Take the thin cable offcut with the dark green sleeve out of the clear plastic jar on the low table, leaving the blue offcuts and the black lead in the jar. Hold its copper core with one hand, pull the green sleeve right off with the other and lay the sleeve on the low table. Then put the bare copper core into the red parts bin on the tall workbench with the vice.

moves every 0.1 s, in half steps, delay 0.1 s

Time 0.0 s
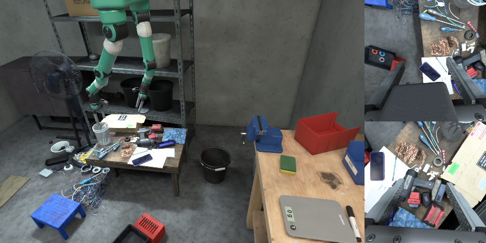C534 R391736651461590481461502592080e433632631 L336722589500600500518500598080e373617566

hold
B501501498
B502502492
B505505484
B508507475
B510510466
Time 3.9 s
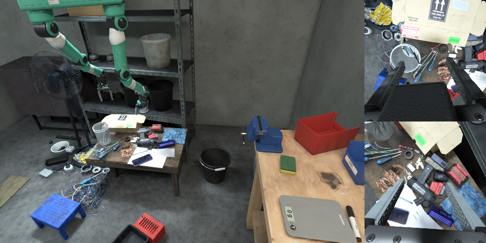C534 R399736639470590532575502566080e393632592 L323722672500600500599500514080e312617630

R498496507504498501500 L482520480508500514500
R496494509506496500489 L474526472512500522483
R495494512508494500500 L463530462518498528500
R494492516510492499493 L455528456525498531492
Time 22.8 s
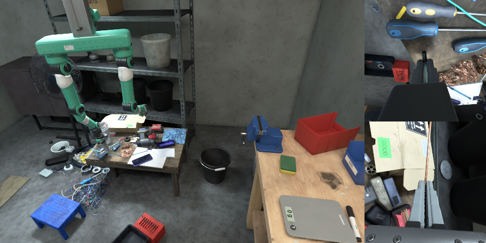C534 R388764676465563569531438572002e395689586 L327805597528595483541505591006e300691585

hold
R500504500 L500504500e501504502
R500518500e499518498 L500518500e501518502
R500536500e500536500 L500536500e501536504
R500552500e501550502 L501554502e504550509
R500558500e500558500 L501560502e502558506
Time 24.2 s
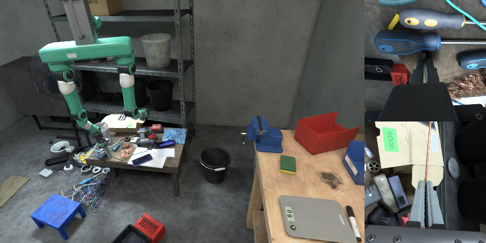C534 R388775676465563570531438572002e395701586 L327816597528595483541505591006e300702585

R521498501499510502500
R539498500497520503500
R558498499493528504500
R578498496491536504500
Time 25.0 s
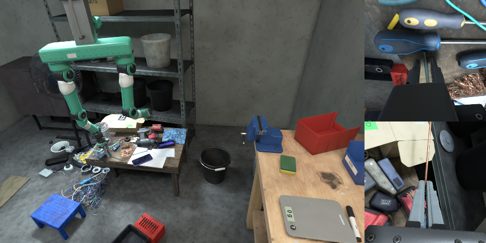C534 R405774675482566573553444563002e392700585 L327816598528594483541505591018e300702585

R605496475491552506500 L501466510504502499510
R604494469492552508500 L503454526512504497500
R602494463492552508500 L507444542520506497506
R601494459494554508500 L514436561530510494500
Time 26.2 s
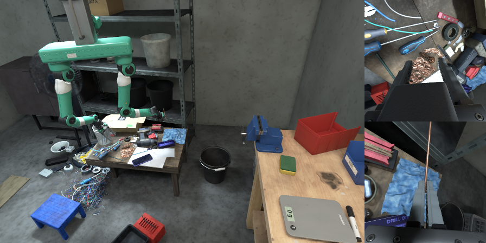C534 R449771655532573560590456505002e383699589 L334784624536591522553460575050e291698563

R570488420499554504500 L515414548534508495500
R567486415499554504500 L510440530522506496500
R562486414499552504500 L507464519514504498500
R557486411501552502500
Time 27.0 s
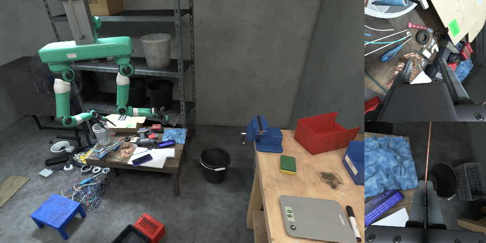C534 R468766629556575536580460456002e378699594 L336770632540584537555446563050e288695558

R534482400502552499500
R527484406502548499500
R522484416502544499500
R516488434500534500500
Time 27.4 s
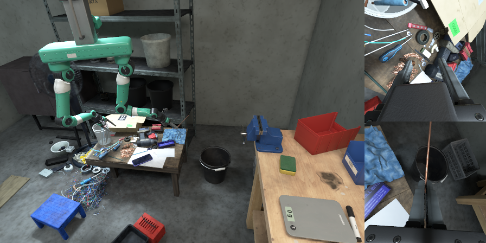C534 R473764614564574521566462435002e376698598 L336770632540584537555446563050e288695557

R510490452500526500500
R507494471
hold
hold
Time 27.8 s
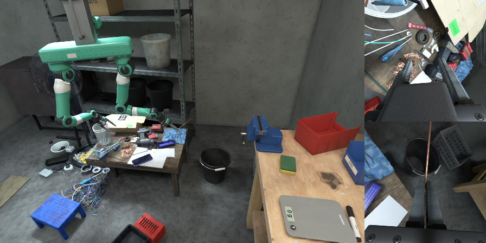C534 R475762606566574512556462427002e376698599 L336770632540584537555446563050e288695557

hold
R500500500
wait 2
R500498500 L500496500
R500492500e498490501 L500490500e502490499
R500482500e498482501 L500482500e502482499
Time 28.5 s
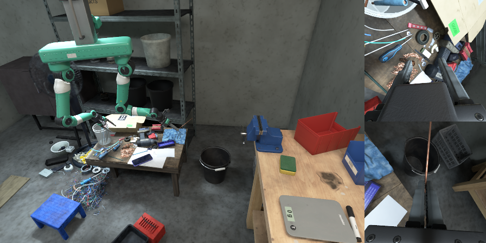C534 R475762606566574512556462426002e376698600 L336769632540584537555446563050e288695557

R500472500e500470500 L500474500e502472499
R500464500e500462500 L500466500e502464499
R500456500e500454500 L500456500e502454499
R500448500e500446500 L500448500e502448499
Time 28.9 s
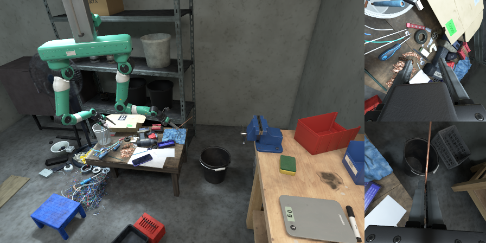C534 R475758606566574512556462426002e376695600 L336765632540584537555446563050e288692557

R500440500e498442501 L500438500e499442498
R500432500e496440501 L500432500e499440496
R500428500e496440499 L500430500e499440496
R500434500e498440501 L500434500e499440498
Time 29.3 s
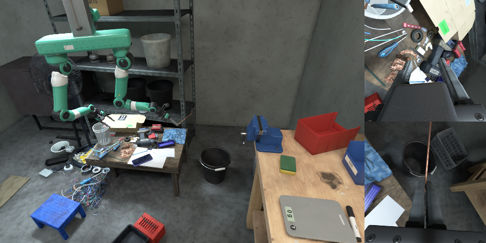C534 R475748606566574512556462426002e376686600 L336756632540584537555446563050e288684557

R500436500e498440501 L500436500e499440498
R500440500e500440500 L500440500e500440500
R500440500e500440500 L500440500e502440499
R500440500e500440500 L500440500e502440499
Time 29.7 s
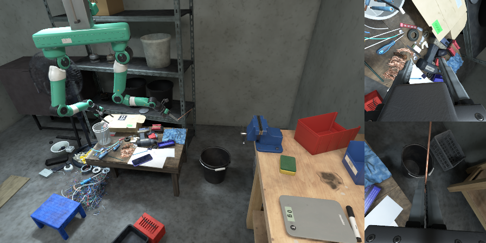C534 R475738606566574512556462426002e376677600 L336746632540584537555446563050e288674557

R500440500e500440500 L500440500e500440500
R500442500e500440500 L500442500e500440500
R500440500e500440500 L500440500e500440500
R500442500e500440500 L500442500e500440500
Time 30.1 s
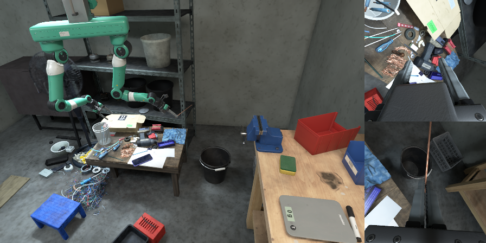C534 R475729606566574512556462426002e376668600 L336737632540584537555446563050e288665557

R500438500e500440500 L500440500e500440500
R500440500e500440500 L500440500e500440500
R500442500e500440500 L500442500e500440500
R500440500e500440500 L500440500e500440500
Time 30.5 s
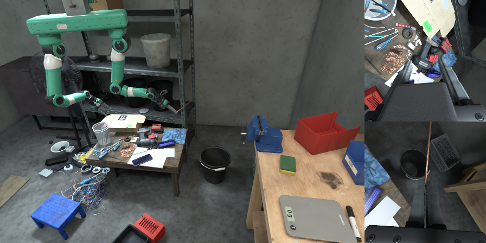C534 R475720606566574512556462426002e376659600 L336728632540584537555446563050e288656557

R500440500e500440500 L500440500e500440500
R500440500e500440500 L500440500e500440500
R500438500e500440500 L500440500e500440500
R500440500e500440500 L500440500e500440500
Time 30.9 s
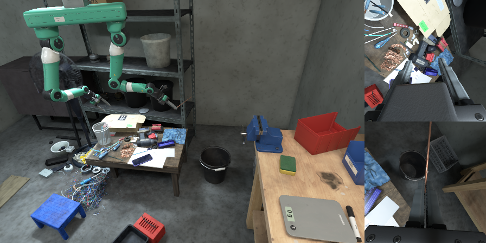C534 R475711606566574512556462426002e376650600 L336718632540584537555446563050e288647557

R501442502e500440500 L500442500e500440500
R501440502e500440500 L502440499e500440500
R500442500e500440500 L500442500e500440500
R500438500e500440500 L500440500e500440500
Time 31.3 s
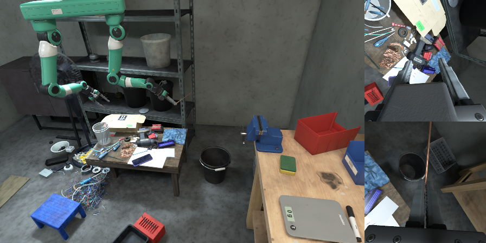C534 R475702606566574512556462426002e376641600 L336709632540584537555446563050e288638557

R500442500e500440500 L500442500e502440499
R500440500e500440500 L500440500e500440500
R500442500e500440500 L500440500e500440500
R500440500e500440500 L500440500e500440500
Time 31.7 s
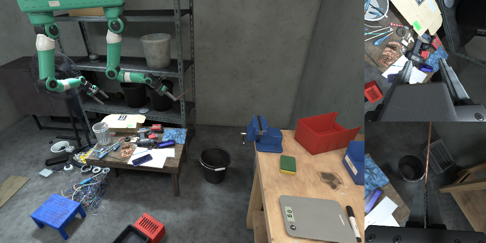C534 R475693606566574512556462426002e376631600 L336700632540584537555446563050e288629557

R500438500e500440500 L500438500e500440500
R500440500e500440500 L500440500e500440500
R500440500e500440500 L500440500e500440500
R500440500e500440500 L500442500e500440500
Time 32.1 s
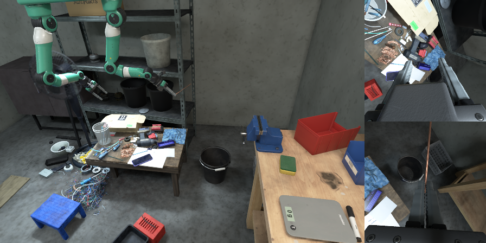C534 R475683606566574512556462426002e376622600 L336691632540584537555446563050e288619557

R500440500e500440500 L500440500e500440500
R500440500e500440500 L500440500e500440500
R500440500e500440500 L500440500e500440500
R500442500e500440500 L500442500e500440500
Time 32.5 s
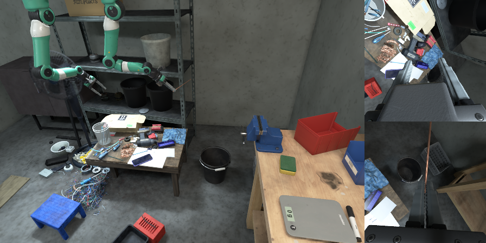C534 R475674606566574512556462426002e376613600 L336682632540584537555446563050e288610557

R500444500e500440500 L500444500e500440500
R500450500e502442499 L500450500e502442501
R500458500e502448499 L500458500e503448503
R500466500e502458499 L500468500e502460501
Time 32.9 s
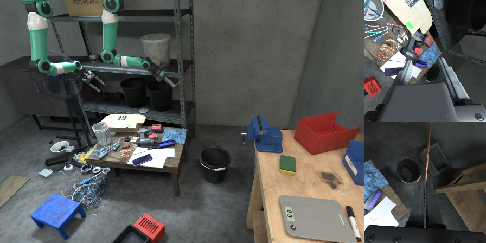C534 R475666606566574512556462426002e376604600 L336673632540584537555446563050e288601557

R502476499e502472499 L500476500e501472502
hold
R500492500
hold
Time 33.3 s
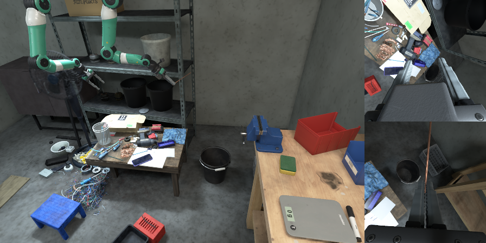C534 R475662606566574512556462426002e376599600 L336670632540584537555446563050e288596557

hold
hold
L500498500
R500492500e500492500 L500490500e500492500
R500476500e500476500 L500476500e500476500
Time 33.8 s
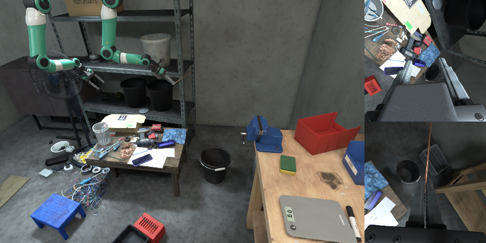C534 R475662606566574512556462426002e376598600 L336670632540584537555446563050e288595557

R500456500e500458500 L500456500e500458500
R500442500e498446501 L500442500e499446498
R500438500e498442501 L500438500e499442498
R500444500e500442500 L500444500e501442502
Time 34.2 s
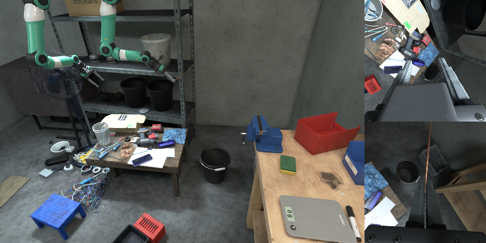C534 R475656606566574512556462426002e376594600 L336663632540584537555446563050e288591557

R502460499e502456499 L500462500e502456501
hold
hold
L500496500
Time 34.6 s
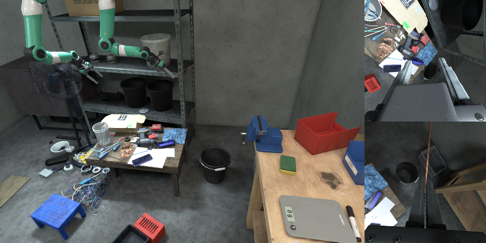C534 R475650606566574512556462426002e376586600 L336658632540584537555446563050e288583557

hold
hold
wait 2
B499499500
B496496500
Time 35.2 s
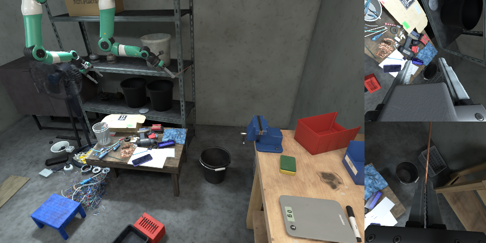C534 R475650606566574512556462426002e376586600 L336657632540584537555446563050e288583557

R500500500 L502500499 B492492500
B488488500
B484484500
B481480499
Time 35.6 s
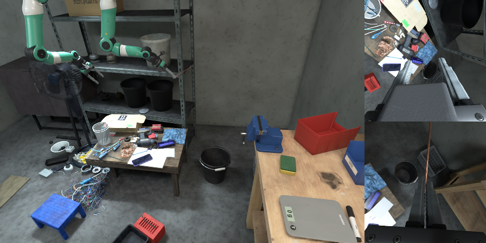C534 R478650604566574512556462426002e379586597 L339657630540584537555446563050e291583555

B477477499
B474473499
B471470500
B468467499
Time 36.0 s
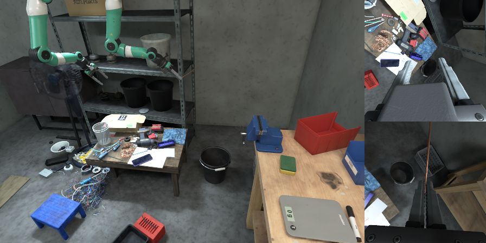C534 R489650595566574511556462426002e390586589 L350657622540584537555446563050e302583547

B464464499
B461461499
B459458499
B457456499
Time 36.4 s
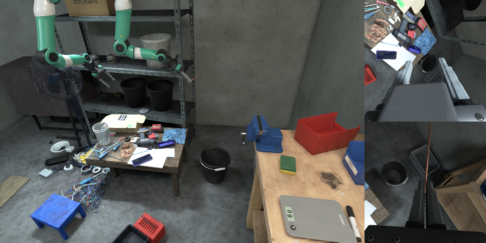C534 R506650583566574511556462426002e407586577 L367657609540584537555446563050e319583535

B454453499
B452451499
B451450499
B450448499
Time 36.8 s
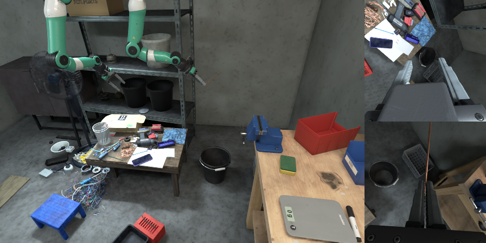C534 R528650566566574511555462426002e428586560 L389657593540584537556446563050e340583519

B448447499
B447446499
B446446499
B446445499
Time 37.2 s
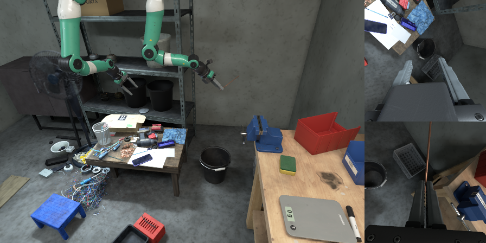C534 R552650547566574511555462426002e453586542 L413657574540584537556446563050e365583500

B445444498
B446444498
B446445499
B447446499
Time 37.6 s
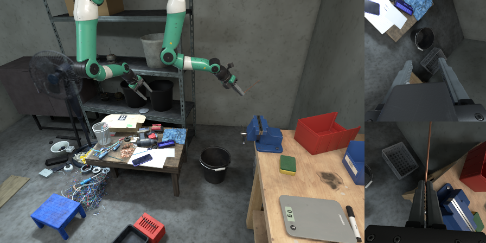C534 R579650527566574511555462426002e479586522 L440657555540584536556446563050e391583481

B448447499
B449448499
B450450499
B452451499
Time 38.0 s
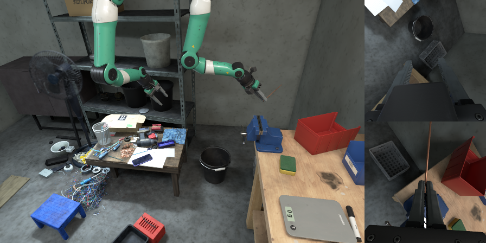C534 R603650507566574510555462425002e504586503 L465657536541584536556446562050e415583462

B454453499
B456455499
B458458499
B461461499
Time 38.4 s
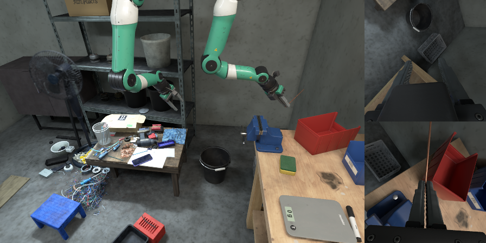C534 R626650490566574510554462425002e526586485 L487657519541584536556446562050e437583445

B464463499
B467466499
B470469499
B474473499
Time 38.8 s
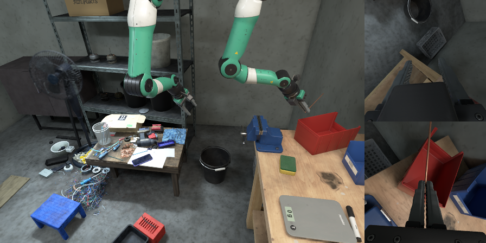C534 R643650476566574510554462425002e544586472 L505657505541584536557446562050e455583432

B477477499
B480480500
B484484500
B488487500
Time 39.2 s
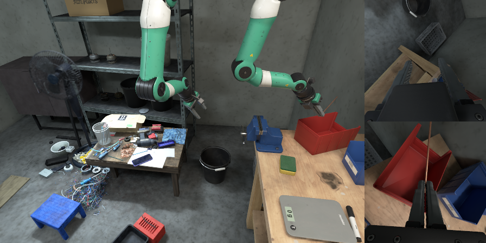C534 R654650467566574510554462425002e555586463 L516657496541584536557446562050e466583423

B492491500
B495496500
hold
hold
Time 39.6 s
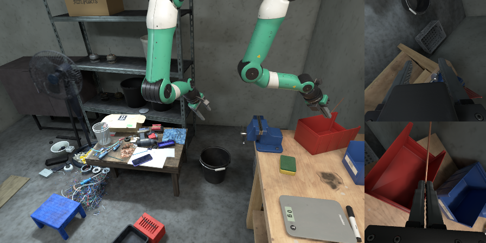C534 R659650463566574510554462425002e560586460 L520657493541584536557446562050e470583420

hold
hold
hold
R501508502501500504500
R500518506502502508500
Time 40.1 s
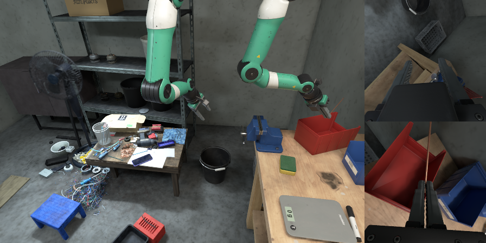C534 R658650463566574510554462425002e559586459 L520657493541584536557446562050e470583420

R499534511505504517500
R498550517508506525500
R497566521510508532500
R496576524511508536500
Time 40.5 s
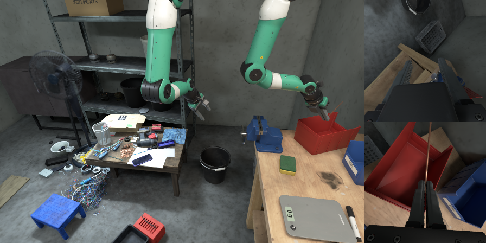C534 R658655465560579511556469423002e563587459 L520657493541584536557446562050e470583420

R496578524511508536500
R495578522511508536500
R495574520510506532500
R496572517510506530500
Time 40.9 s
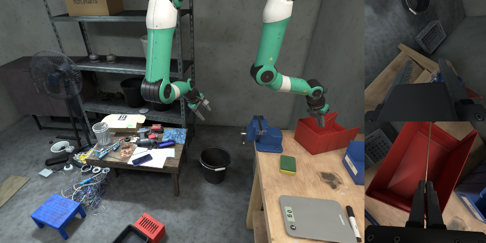C534 R658667469544589514557484419002e573589458 L520657493541584536557446562050e470583420

R496570516509506529500
R496568516509506529500
R496566516509506529500
R495564514509506529500
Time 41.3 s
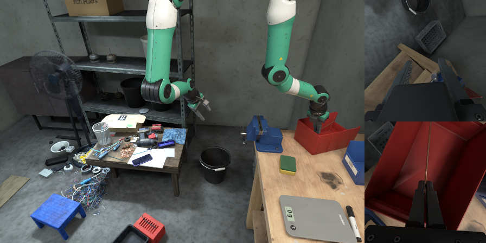C534 R657678471530594517556497417002e585589458 L520657493541584536557446562050e470583420

R497558513508506525500
R497550511506506523500
R496540509505504517500
R498528507504502514513
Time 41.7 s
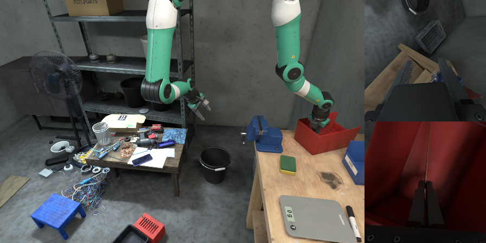C534 R657687473518596520552508415002e599588459 L520657493541584536557446562050e470583420

hold
hold
hold
hold
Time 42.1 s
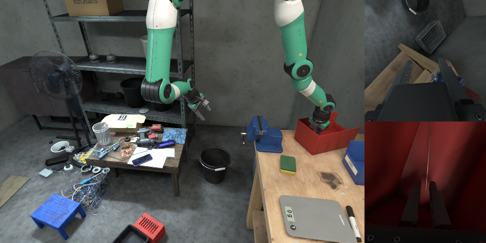C534 R657690474514597522552511415015e607585459 L520657493541584536557446562050e470583420

hold
hold
R499492498499500496500
R501482496498498492500
